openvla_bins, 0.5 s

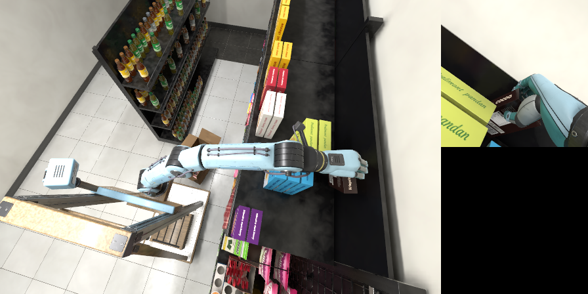R 398 58 584, 60 32 73, 80 -18 -58, 33, tips 16 19 125, 21 66 125, 4 67 125, -13 69 121, -28 79 109. Camera 2352, -1 -40 -92

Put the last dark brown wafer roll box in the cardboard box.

124 79 98 194 161 127 48 128 128 128 128 128 128 128 128 128 128 128 128 128 128 128
